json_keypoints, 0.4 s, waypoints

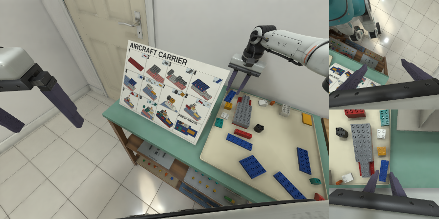R 614 -400 52, 0 0 -100, 70 72 0, 39. L 340 250 244, 0 0 -100, 0 100 0, 128. Base. Camera 146 -7 498, 64 -6 -77, -9 -100 0
{"right": {"points": [614.4, -400.4, 171.6, 593.4, -421.5, 51.6, 634.8, -378.8, 51.6]}, "left": {"points": [339.6, 250.3, 363.7, 339.6, 324.3, 243.6, 339.8, 176.3, 243.7]}, "base": [0.0, 0.0, 0.000]}

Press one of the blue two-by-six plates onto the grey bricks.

{"right": {"points": [612.0, -401.7, 144.8, 591.1, -422.8, 24.8, 632.5, -380.1, 24.8]}, "left": {"points": [339.6, 250.4, 363.6, 339.6, 324.3, 243.6, 339.8, 176.3, 243.6]}}
